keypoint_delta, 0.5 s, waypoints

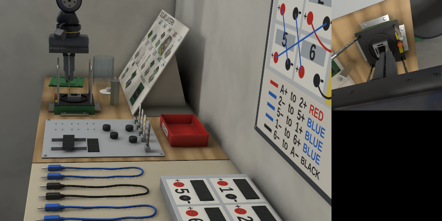R -259 381 1412, 1 100 0, -98 1 -19, 2. Base. Camera 1283, 2 31 95, 100 -7 0

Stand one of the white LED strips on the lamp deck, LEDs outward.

R500501500508500502493500499 B500500500
